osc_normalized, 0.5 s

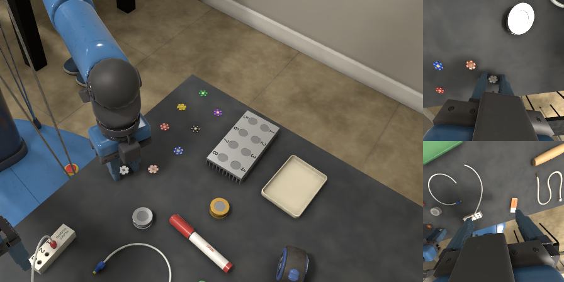R 614 -204 156, 0 0 -100, 0 -100 0, 94. L 507 81 12, 0 0 -100, -20 -98 0, 28. Camera 893 -165 678, -38 49 -78, 71 70 10

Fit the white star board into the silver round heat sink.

[0.000, 0.000, 0.000, 0.000, 0.000, 0.000, -1.00, 0.002, -0.001, -0.003, 0.000, 0.000, 0.000, 0.52]
